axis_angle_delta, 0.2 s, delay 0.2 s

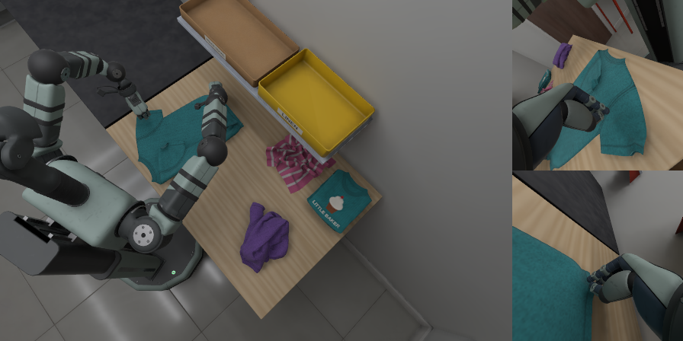R 667 -13 859, 8 6 -99, 74 66 10, 0, tips 11 37 101, 19 46 107, 3 45 105, -10 42 102. L 412 164 893, 2 4 -100, 33 94 5, 0, tips 12 -42 99, 20 -40 105, 3 -43 104, -10 -42 102. Base. Camera 119 -484 1963, 30 12 -95, 52 -85 6

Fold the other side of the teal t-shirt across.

right position: 0.1 0.4 0.0; rotation: -0.28 0.40 -0.87 1.6; gripper: 0.8; thumb: 0.0 -0.9 0.3; index: 0.0 0.7 0.1; middle: 0.1 0.4 0.0; ring: 0.0 0.7 0.0
left position: 0.4 0.7 -0.1; rotation: -0.73 0.48 0.49 0.9; gripper: 0.9; thumb: -0.4 1.4 0.2; index: 0.2 -1.1 0.3; middle: 0.0 -0.6 0.1; ring: 0.0 -0.7 0.0
